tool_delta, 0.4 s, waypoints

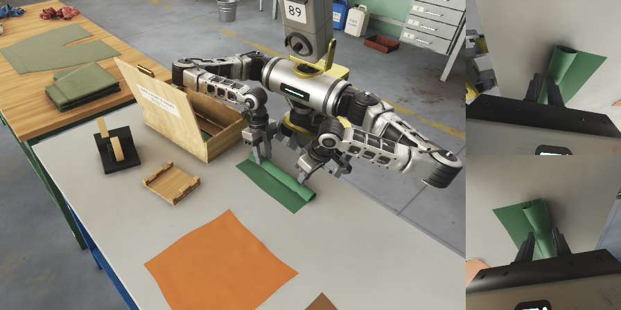R 103 747 848, 17 97 -20, 75 0 66, 36. L 220 740 747, -17 96 20, -75 1 -66, 16. Base. Camera 780, 0 66 76, 100 0 0

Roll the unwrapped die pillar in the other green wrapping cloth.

R495516483500500500480 L500500501500500500501 B500500500
